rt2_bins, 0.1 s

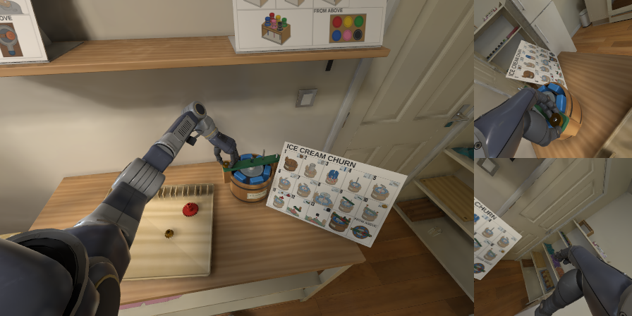R 358 -402 1279, 26 -33 -91, 89 -29 36, 96, tips 15 -12 123, 21 106 124, 4 106 125, -13 107 122, -28 104 102. L 622 213 1047, 1 0 -100, -3 100 0, 21, tips 13 -28 124, 24 -64 126, 6 -63 125, -10 -41 56, -22 -41 51. Base. Camera 115 21 1598, 69 20 -69, 28 -96 0

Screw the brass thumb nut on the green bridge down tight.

0 128 128 128 128 128 128 0 128 128 128 128 128 128 128 128 128 128 128 128 128 128 128 128 128 128 128 128 128 239 127 135 130 128 123 129 128 125 129 128 129 129 128 128 128 128 128 128
